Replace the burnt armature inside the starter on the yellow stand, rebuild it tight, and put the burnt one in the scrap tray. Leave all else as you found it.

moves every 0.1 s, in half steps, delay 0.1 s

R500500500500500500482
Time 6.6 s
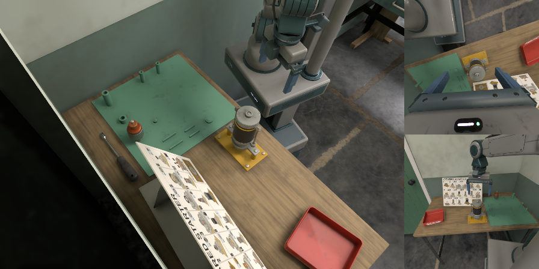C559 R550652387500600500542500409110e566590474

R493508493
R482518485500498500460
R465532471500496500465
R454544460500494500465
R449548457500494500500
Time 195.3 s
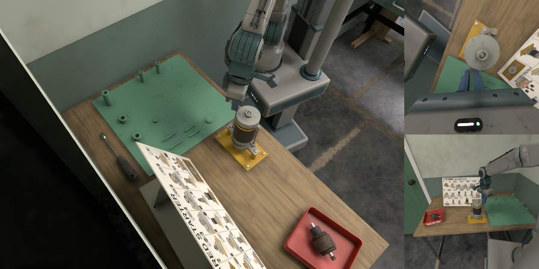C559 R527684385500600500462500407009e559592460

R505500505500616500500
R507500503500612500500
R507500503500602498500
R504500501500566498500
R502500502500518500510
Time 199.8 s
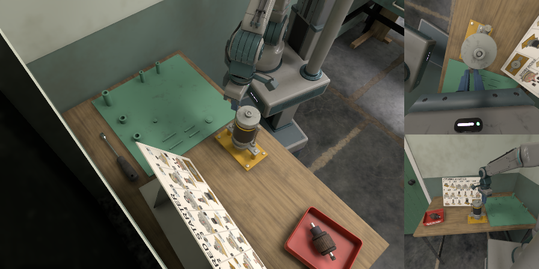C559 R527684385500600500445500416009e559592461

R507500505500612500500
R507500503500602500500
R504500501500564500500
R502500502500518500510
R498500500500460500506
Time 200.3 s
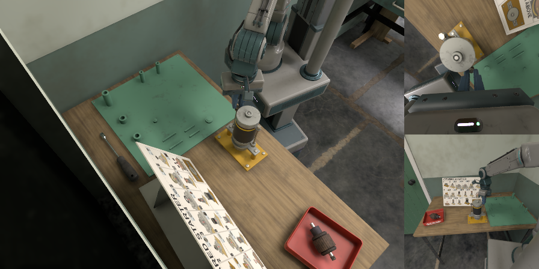C559 R528684386500600500400500492009e560592462

R494500499500410500500
R493500497500390500500
R495500497500386500500
R495498495500384500500
R495500495502400500485
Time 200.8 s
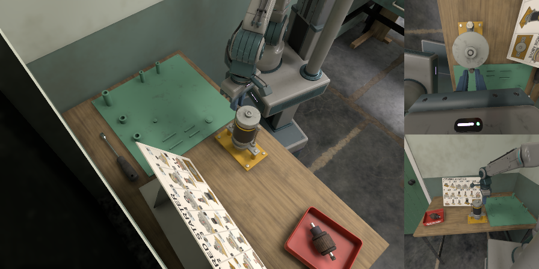C559 R527684386500600500433500426015e559592461

R500500498500482500500
R503500504500568500500
R503500506500608500500
R505500505500616500500
R507500505500612500500
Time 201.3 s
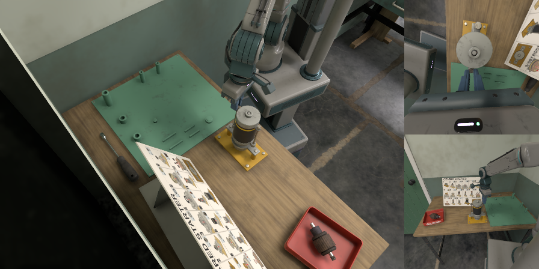C559 R527684386500600500429500430009e559592461

R507500503500602500500
R504500501500564500500
R502500502500518500510
R498500500500460500506
R494500499500410500500
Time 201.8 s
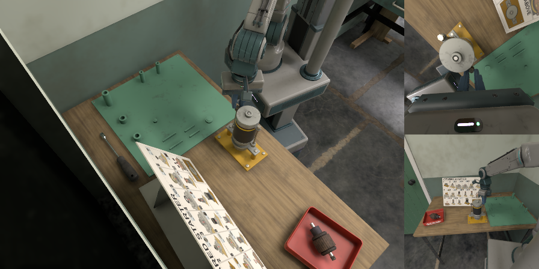C559 R528684386500600500400500492019e559592462

R493500497500388500500
R493500497500386500500
R495500495500386500500
R497500494500402500485
R500500498500482500500
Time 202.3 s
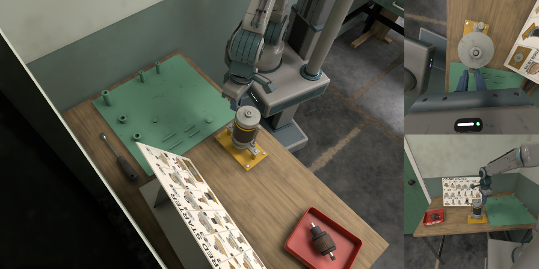C559 R527684385500600500450500413015e558592461

R503500504500568500500
R505500505500608500500
R505500505500614500500
R507500503500612500500
R507500503500602500500
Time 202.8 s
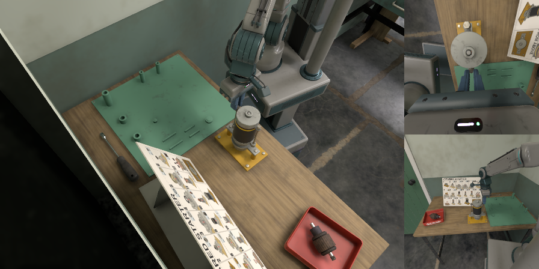C559 R528684386500600500415500447009e559592461

R504500501500564500500
R502500500500518500510
R498500500500458500506
R494500499500410500500
R493500497500390500500
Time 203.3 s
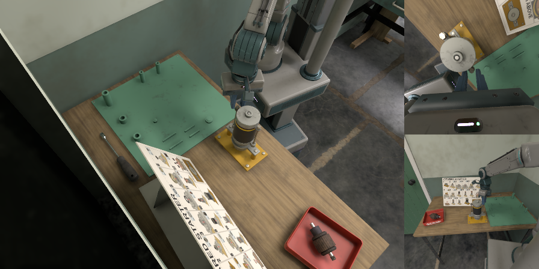C559 R528684386500600500402500480019e559592462

R495500497500386500500
R495500495500386500500
R495500495500400500485
R498500500500482500500
R501500504500568500500
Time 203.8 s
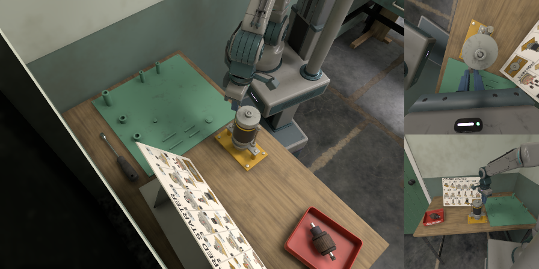C559 R527684385500600500466500406009e558592461

R503500506500608500500
R505500505500616500500
R507500505500614500500
R507500503500606498500
R505500503500566498500
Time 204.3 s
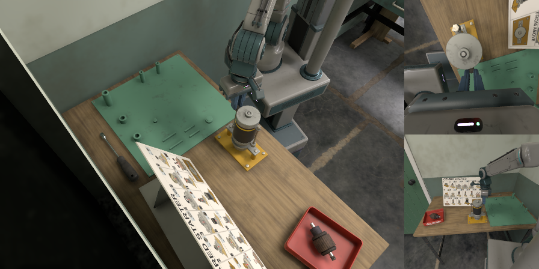C559 R528684386500600500406500467009e559592462

R502500502500522500500
hold
R500500502500500500500
hold
R500500502500492500510
R498500500500452500506
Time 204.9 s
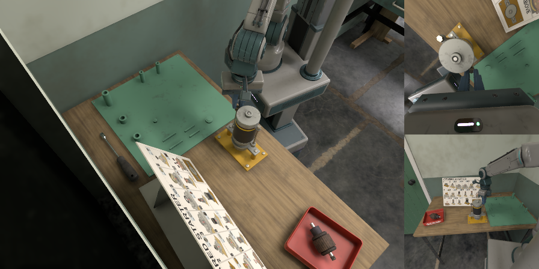C559 R528684386500600500400500496009e559592462

R494500499500408500500
R493500497502388500500
R493498497500386500500
R495498495500386500500
R497500494500402500485
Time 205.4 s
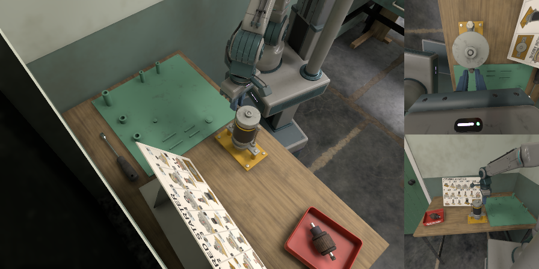C559 R527684386500600500433500426015e558592461

R500502498500482500500
R503502504500568500500
R505502505500608500500
R507502505500614500500
R507502503500612500500
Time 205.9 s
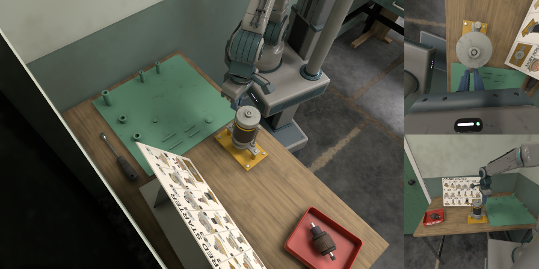C559 R527684386500600500429500430009e558592461

R507502503500602500500
R504502501500566500500
R502502500500520500510
R498502500500460500506
R496502499500410500500
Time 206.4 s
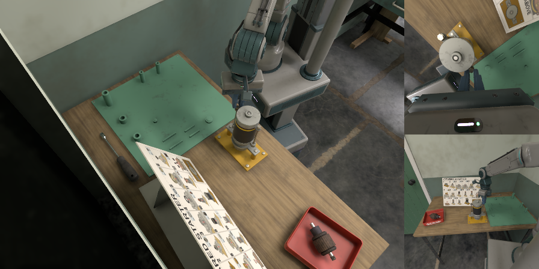C559 R528684386500600500400500492010e559592462

R493500497500390500500
R493498495500386500500e503500493
R495498495500384500500
R499500494500400500485
R498500500500482500500
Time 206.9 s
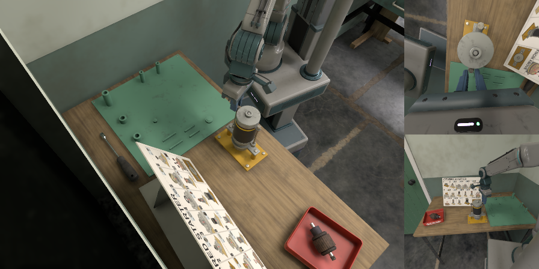C559 R527684385500600500451500413015e559592461

R501500506500568500500
R503500506500610500500
R503500508500616500500
R505500505500612500500
R505500505500602500500
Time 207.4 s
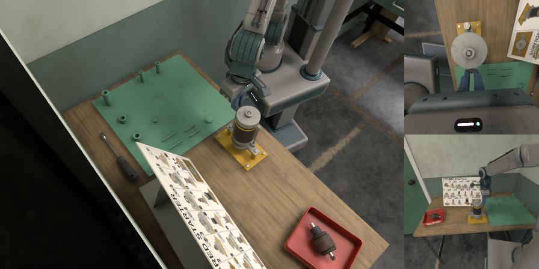C559 R528684386500600500415500447009e559592461

R505500503500566500500
R501500504500520500510
R498500502502460500506
R496500501502410500500
R493500497500390500500
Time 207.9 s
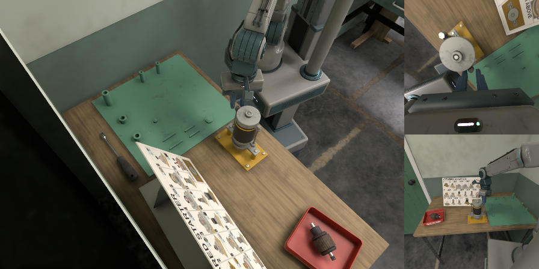C559 R528684386500600500402500480019e560592462

R493500495500386500500
R497500494500384500500
R497500494500400500485
R500500500500482500500
R501500504500568500500
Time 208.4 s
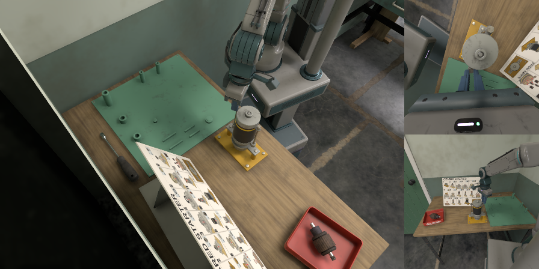C559 R527684385500600500466500406009e559592461

R503500506500608500500
R505500505500616500500
R505500505500612500500
R507500503500600498500
R504500501500564500500
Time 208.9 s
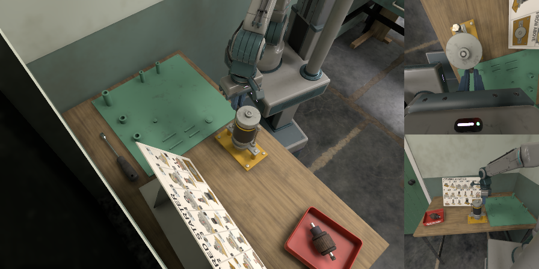C559 R528684386500600500406500466009e559592461

R502500502500520500510
R498500500500460500505
R494500499500410500500
R493500497500388500500
R495500497500386500500
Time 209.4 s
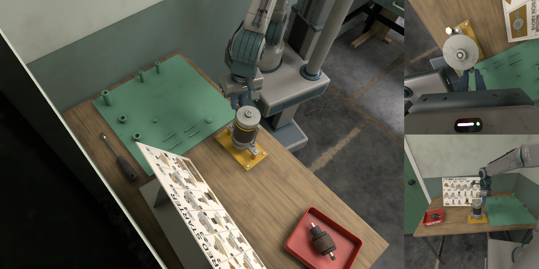C559 R528685386500600500408500461014e559592461

R495498495500386500500
R495498495500402500486
R500500500500482500500
R503500504500568500500
R505500505500608500500
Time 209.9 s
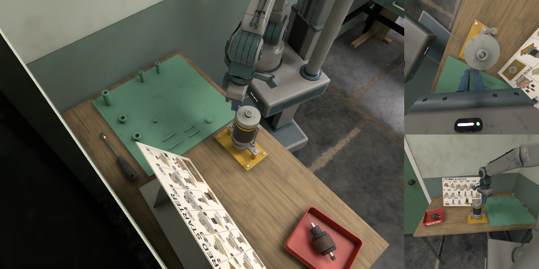C559 R527684385500600500461500408009e558592461

R505500505500614500500
R507500503500610500500
R507500503500600500500
R504500501500566500500
R502500502500520500510
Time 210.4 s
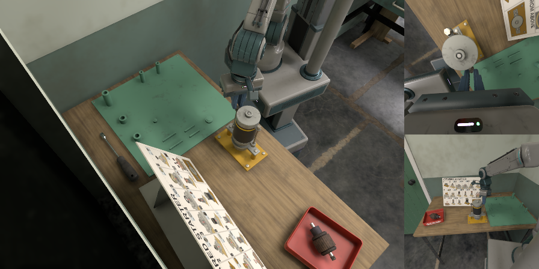C559 R528684386500600500401500483009e559592462

R498500500500458500505
R494500499500410500500
R493500497500390500500
R495500495500386500500
R495500495500384500500
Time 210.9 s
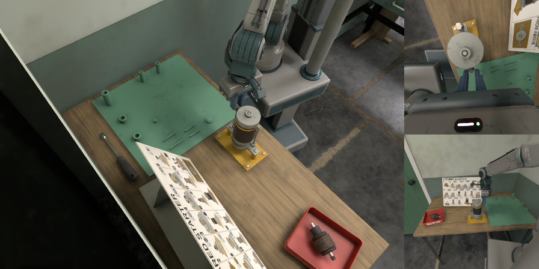C559 R528684386500600500418500442014e559592461

R497500494502400500486
R498500500500482500500
R501500504500568500500
R503500506500608500500
R505500505500616500500
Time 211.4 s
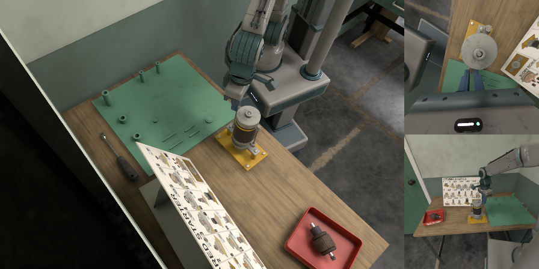C559 R527685385500600500446500416009e558592461

R507500505500616500500
R507500503500606500500
R505500503500566500500
hold
hold
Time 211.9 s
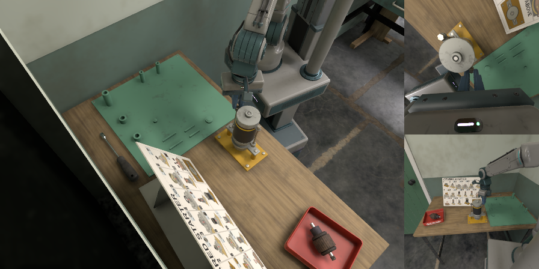C559 R528685386500600500400500494009e559592462

hold
R498500500500452500510
R494500501500404500506
R494500499500386500500
R495500495502384500500
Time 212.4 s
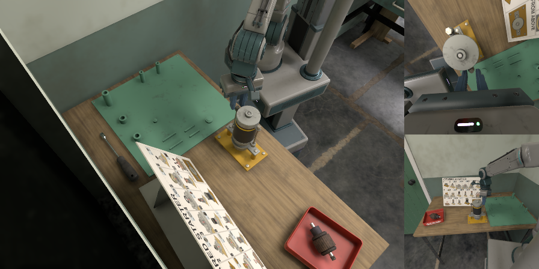C559 R528685386500600500408500462015e559592462

R495500495502384500500
R495500495500402500485
R500500500500482500500
R503498504500568500500
R505498505500608500500
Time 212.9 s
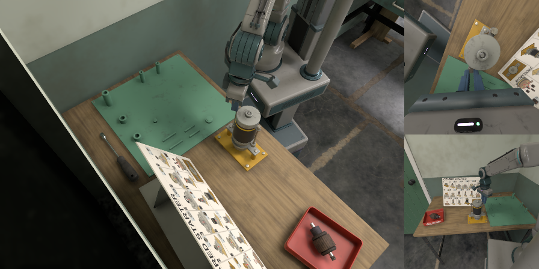C559 R527685385500600500462500408009e558592461

R505498505498614500500
R507498503498612500500
R507498503500602498500
R504498501500564498500
R502498502500518500510
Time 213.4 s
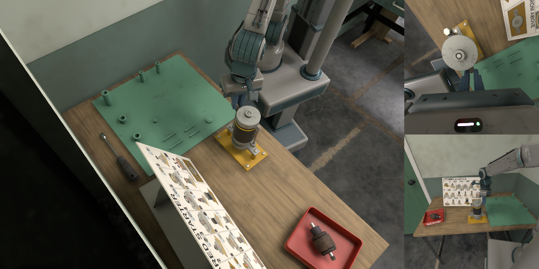C559 R528685386500600500401500483009e559592462

R498498500500460500506
R496500499500410500500
R493502497500390500500
R493500497500386500500
R495498495500384500500
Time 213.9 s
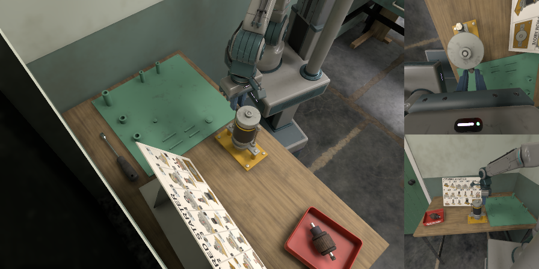C559 R528685386500600500418500442015e559592461

R497500494500400500485
R498500500500482500500
R501502504500568500500
R503502506500608500500
R505500505500616500500
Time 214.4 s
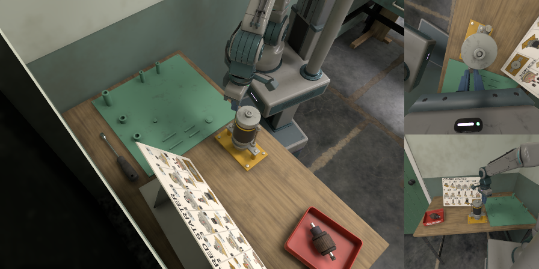C559 R527684385500600500446500416009e558592461

R505500505500614500500
R507500503500602500500
R505500503500564500500
R502500502500518500510
R498500500500460500505
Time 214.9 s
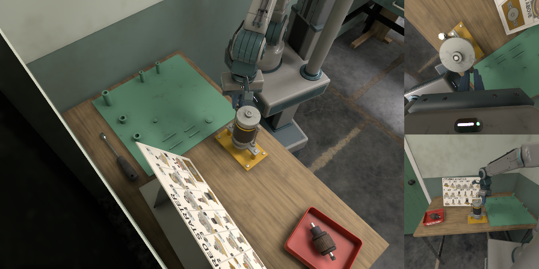C559 R528684386500600500400500492009e559592462

R494500499500410500500
R493500497502388500500
R495500497502386500500
R495500495500386500500e503502493
R495500495500402500486
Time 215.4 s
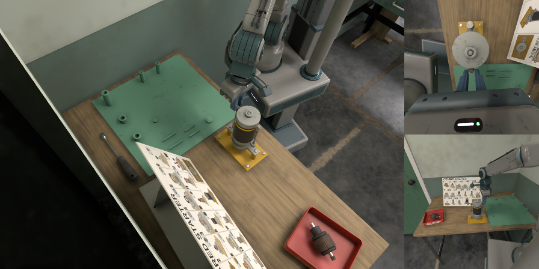C559 R527685386500600500433500426014e558592461

R502500498500482500500
R503500504500568498500
R505500505500608500500
R507500505500614500500
R507500503498612500500
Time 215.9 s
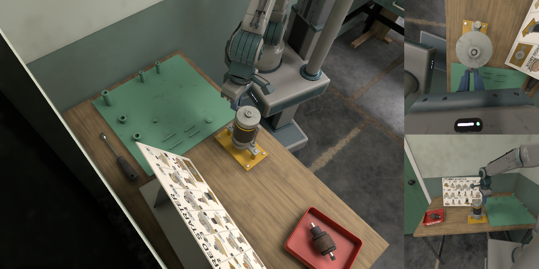C559 R527685386500600500428500430009e559592461

R506500501498602500500
R504500501500564500500
R502500500500518498510
R498500498500460500506
R494500499500410500500
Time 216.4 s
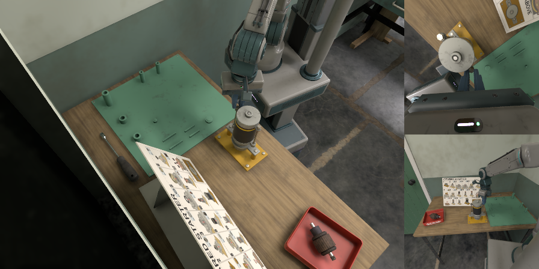C559 R528685386500600500400500492019e560592462

R493500497500388500500
R493500497500386500500
R497500494500386500500
R497500494500402500485
R500500500500482500500
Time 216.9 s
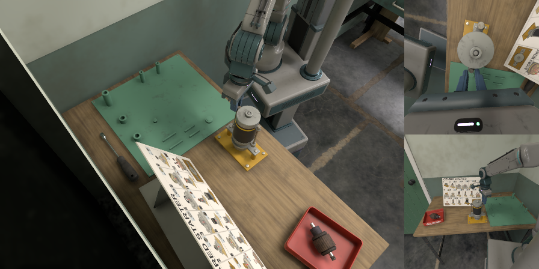C559 R527685385500600500450500413015e559592461

R503500504500568500500
R503500506500608500500
R505500505500614500500
R505500505500612500500
R507500503500602500500
